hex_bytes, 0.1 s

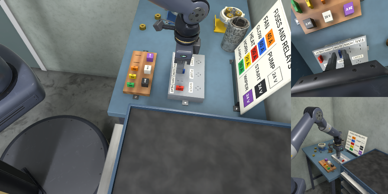R 107 545 475, -1 100 0, 16 0 99, 22. Base. Camera 605, -1 84 55, 100 1 0

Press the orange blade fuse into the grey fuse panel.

8C58017E0800800800CCD800800800
